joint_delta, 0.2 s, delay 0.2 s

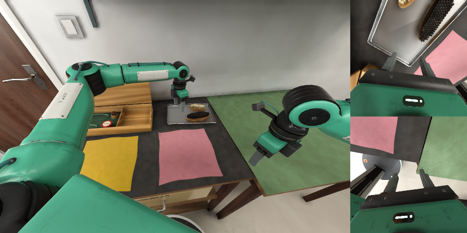R joints 90 45 -74 129 100 -102 36, 420 -162 163, -1 0 -100, 75 -66 0, 60. L joints 100 36 -101 85 98 -86 7, 664 205 102, -1 0 -100, -66 -75 0, 65. Torso joints 505. Camera 134 29 523, 70 26 -67, 35 -94 0

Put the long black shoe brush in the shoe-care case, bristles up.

R500500500500501500500500 L480377514401498501389500
